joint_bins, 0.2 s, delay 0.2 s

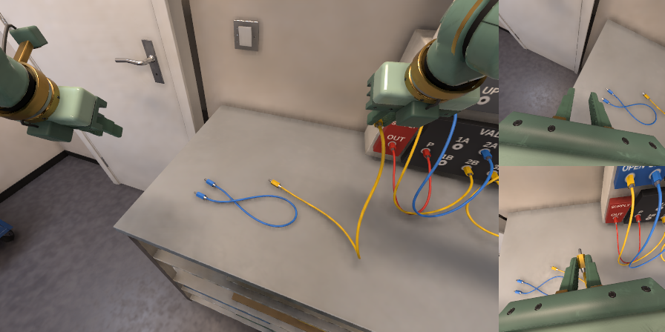R joints 131 55 -99 128 112 -106 116, 503 -235 1079, 57 -10 -82, -18 -98 -1, 13. L joints 84 62 -49 130 109 -117 91, 503 269 1054, 58 -6 -82, -10 -99 0, 28. Torso joints 252. Base. Head 0 46. Camera 184 -1 1287, 69 0 -72, 0 -100 0

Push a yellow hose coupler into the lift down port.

128 128 128 128 128 128 128 0 128 128 128 128 128 128 128 65 128 128 128 128 128 128
